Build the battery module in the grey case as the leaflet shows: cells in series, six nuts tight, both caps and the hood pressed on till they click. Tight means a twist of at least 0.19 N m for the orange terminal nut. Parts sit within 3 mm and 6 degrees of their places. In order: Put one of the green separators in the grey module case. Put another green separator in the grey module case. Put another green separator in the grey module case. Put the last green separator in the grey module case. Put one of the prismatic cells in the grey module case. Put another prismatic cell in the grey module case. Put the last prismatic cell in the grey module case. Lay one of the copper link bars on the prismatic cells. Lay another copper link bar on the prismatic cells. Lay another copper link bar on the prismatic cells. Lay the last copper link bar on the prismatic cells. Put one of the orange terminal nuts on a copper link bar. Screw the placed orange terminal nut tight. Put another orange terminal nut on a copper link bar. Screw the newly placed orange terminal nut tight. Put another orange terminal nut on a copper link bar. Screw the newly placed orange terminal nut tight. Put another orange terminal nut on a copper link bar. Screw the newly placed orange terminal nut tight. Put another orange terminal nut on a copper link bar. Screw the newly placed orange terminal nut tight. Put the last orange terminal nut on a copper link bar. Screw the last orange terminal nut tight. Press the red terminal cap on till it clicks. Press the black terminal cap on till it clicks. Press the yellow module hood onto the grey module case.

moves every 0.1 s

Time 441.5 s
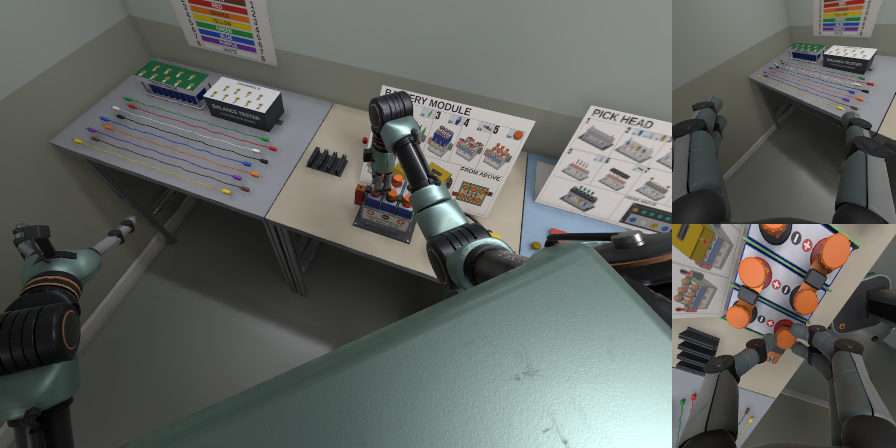C559 R528658373500600499513499401015t500484646i512515646m488516646e554616300 L388612313460537584591525532126t500575645i512426647m488426647e425624193

R501499498501531500500
R501499498501549500500t500510496i500493498
R501499498500557500500
R501499498500559500500
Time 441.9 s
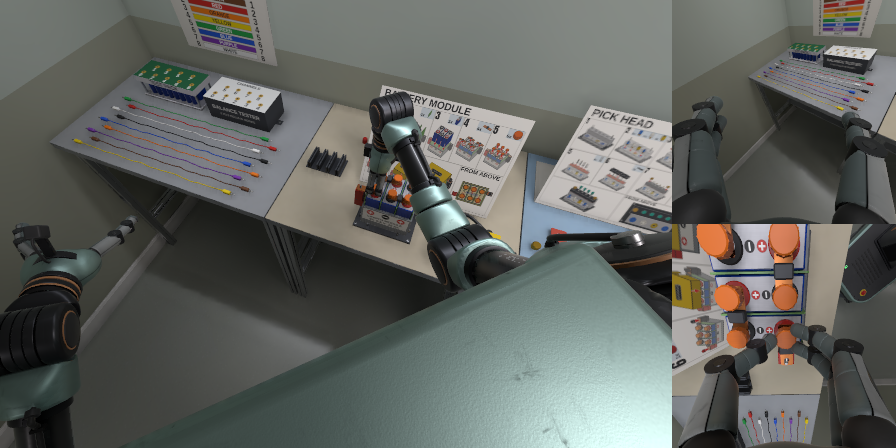C559 R528658373500600500456500410015t500484645i512515646m488516647e554616300 L388612313460537584591525532126t500575645i512426647m488426647e425624193

R501499498500560500500
R501499498500560500500
R501499498500559500500
R501499498500560500500
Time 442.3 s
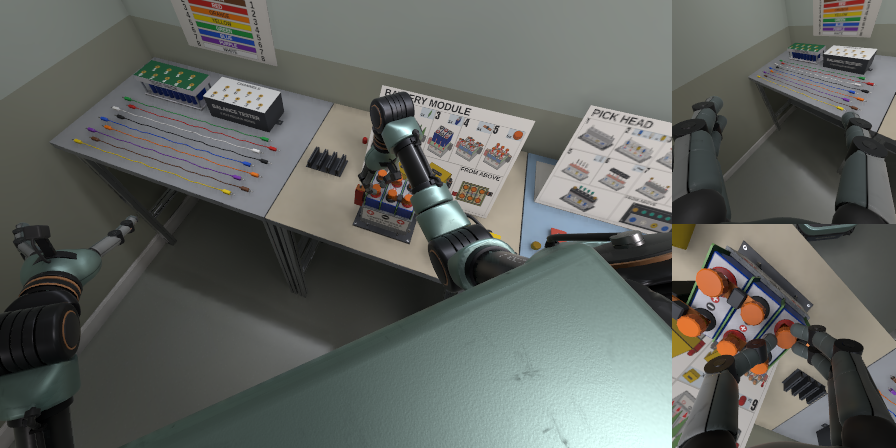C559 R528658373500600500403500475015t500484645i512515646m488516647e555616300 L388612313460537584591525532126t500575645i512426647m488426647e425624193

R500499498500560500500
R500499499500559500500
R500499499501560500500t500509497
R500499499501559500500t500510496
